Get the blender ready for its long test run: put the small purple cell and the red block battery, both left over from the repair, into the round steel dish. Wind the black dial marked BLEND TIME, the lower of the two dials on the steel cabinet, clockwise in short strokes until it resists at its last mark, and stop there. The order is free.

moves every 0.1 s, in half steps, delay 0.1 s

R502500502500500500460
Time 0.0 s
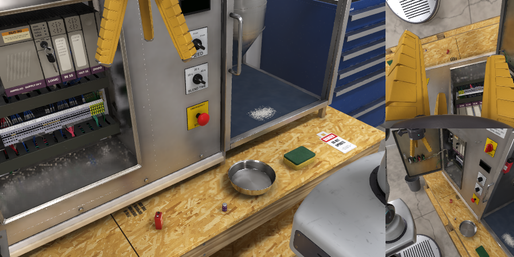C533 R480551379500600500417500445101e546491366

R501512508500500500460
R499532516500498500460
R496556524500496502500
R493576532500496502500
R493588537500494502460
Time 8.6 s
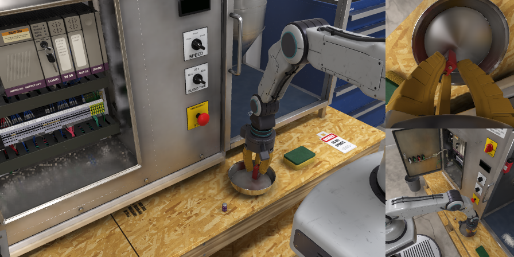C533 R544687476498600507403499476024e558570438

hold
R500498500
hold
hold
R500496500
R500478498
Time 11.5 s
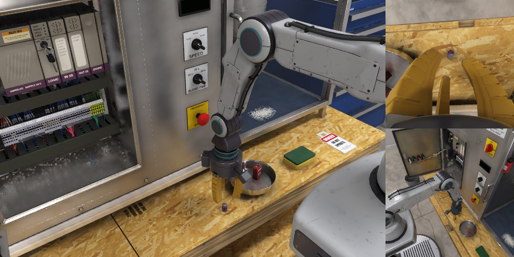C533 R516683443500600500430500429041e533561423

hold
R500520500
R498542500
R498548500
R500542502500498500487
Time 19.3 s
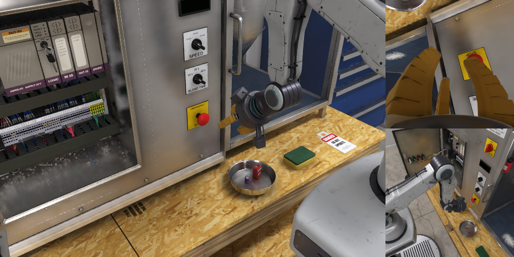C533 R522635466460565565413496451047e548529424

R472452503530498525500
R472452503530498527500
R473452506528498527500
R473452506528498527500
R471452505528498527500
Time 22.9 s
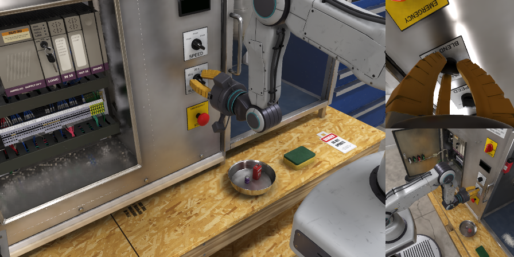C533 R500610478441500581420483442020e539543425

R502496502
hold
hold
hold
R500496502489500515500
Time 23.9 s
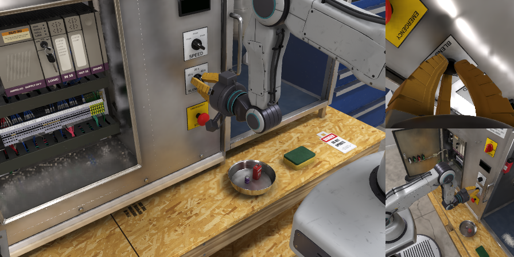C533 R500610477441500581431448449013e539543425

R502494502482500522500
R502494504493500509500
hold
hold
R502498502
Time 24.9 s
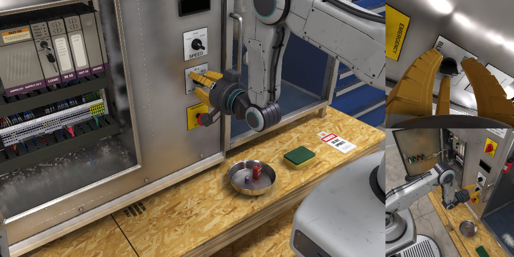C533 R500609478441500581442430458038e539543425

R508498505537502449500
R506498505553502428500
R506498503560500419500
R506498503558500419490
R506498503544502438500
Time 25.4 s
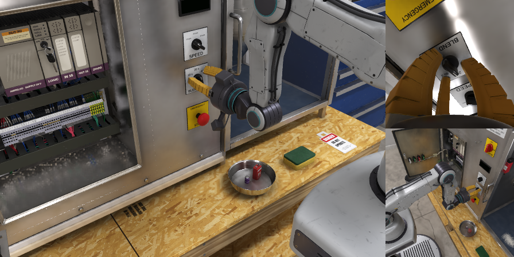C533 R501609478442500581420486442038e540543425

R506498505530500461500
R504498502514500481500
R502498500505500494500
hold
R502500500500500500470
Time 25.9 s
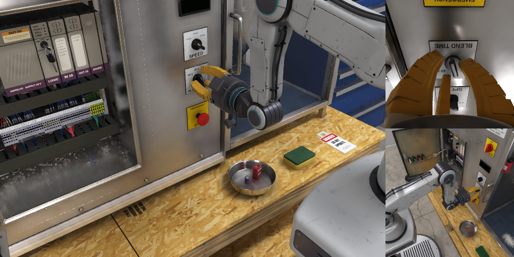C533 R502608479442500582421527444030e540542425

hold
hold
hold
hold
R504498504
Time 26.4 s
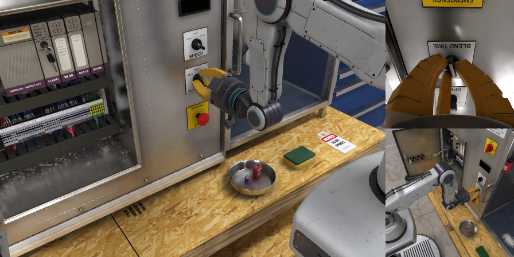C533 R501609478442500581422527444015e540542425

R504498504498500504500
R504498504489500515500
R504500504479500530500
R504500504468500545500
R503500506463500553500
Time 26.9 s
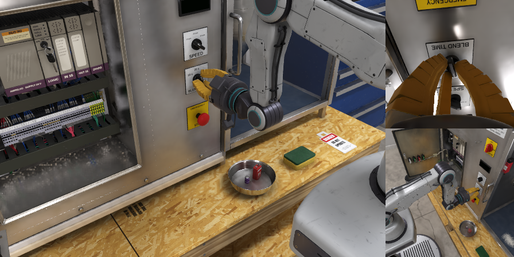C533 R501609478442500581419514442013e540542425

R504500504465500551500
R504500504470500541528
R504500504482500524500
hold
hold
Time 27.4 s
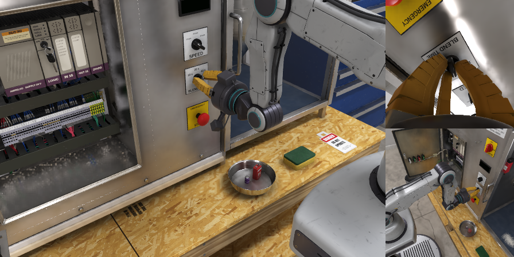C533 R501609478442500581423468445013e540543425

hold
hold
hold
hold
R500498500500500498500
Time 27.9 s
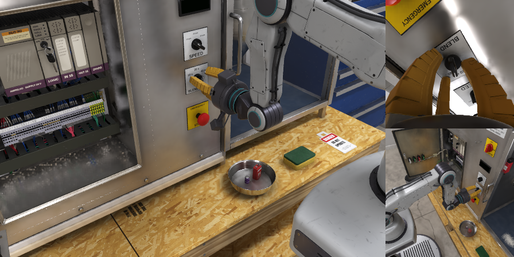C533 R502609479442500582423468445038e540543425

R498498500509500487500
R496498498520498474500
R496498496537498449500
R498498498553500428500
R500498498560500419500
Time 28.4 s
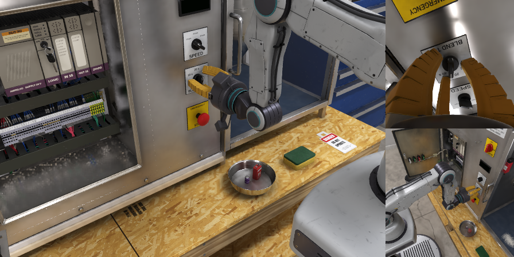C533 R501609478441500581419502441038e539543425

R498498498558500419491
R498498498546500438500
R498498498530500461500
R500498498514500481500
R500498500
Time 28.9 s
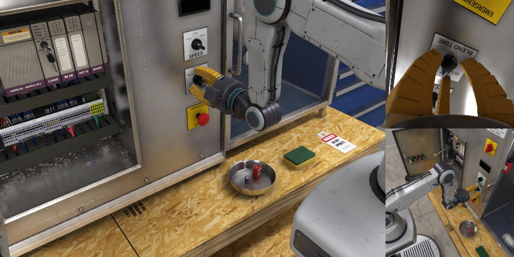C533 R500608478441500581438565455034e539542425

hold
R502500500500500500470
R502500500
hold
hold
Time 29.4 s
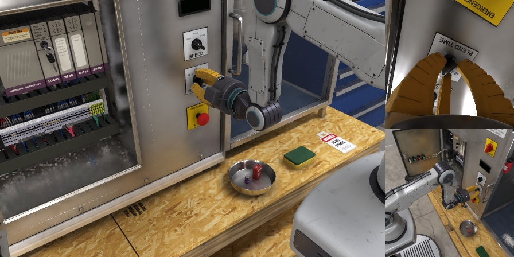C533 R500608477441500581439566455020e539542424

hold
hold
R502502502498500502500
R502500502489500515500
R502500502477500530500
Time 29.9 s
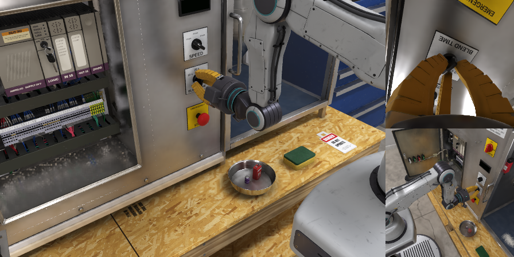C533 R500608477441500581438564455013e539542424

R502500504468500541500
R502500504466500545500
R502500502468500541500
R500500502475500534500
R500500502482500524500
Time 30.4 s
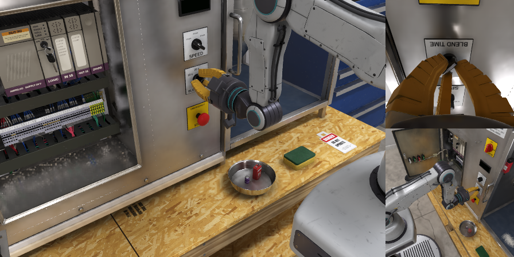C533 R500608477441500581422524443013e539542424

R500500502486500517500
R500500502493500509500
hold
hold
R500500502498500504520
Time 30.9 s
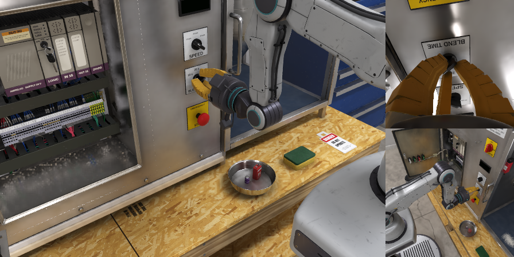C533 R501608477441500581420513442013e539542424

hold
hold
hold
hold
hold
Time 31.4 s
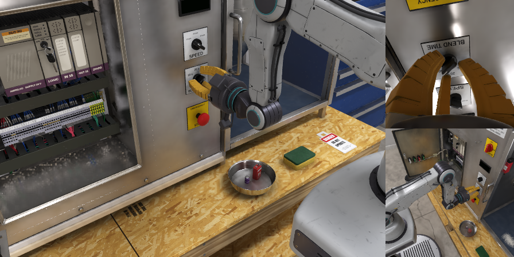C533 R500608478441500581420512442031e539542424

R507500491500500500539
R520500474
R536498453
R548498436
R550500436
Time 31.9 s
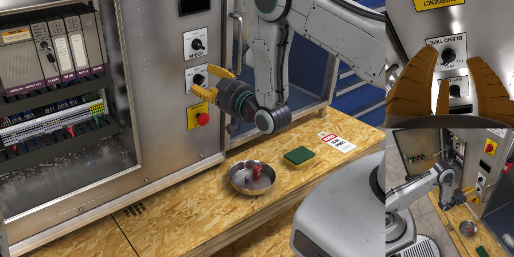C533 R506608470441500581420512441060e539541424

R541500447
R525500466
R511500485
hold
hold
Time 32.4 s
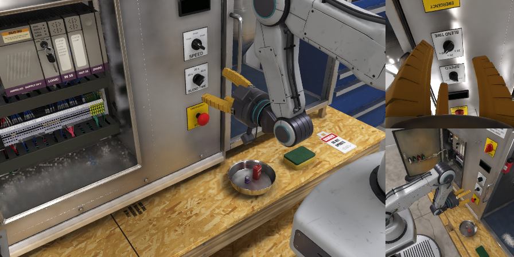C533 R513608460441500581420512441071e539543425

hold
hold
hold
hold
hold
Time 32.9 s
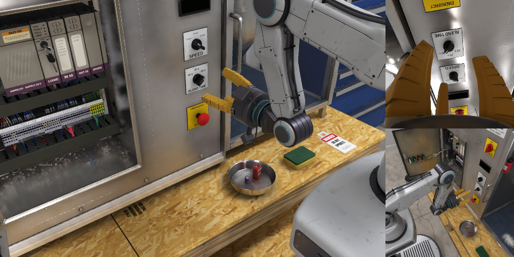C533 R513608460441500581420512441071e539544425

hold
hold
hold
hold
hold
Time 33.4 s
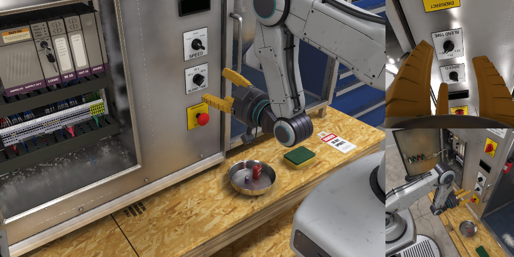C533 R513608460441500581420512441071e539544425

done
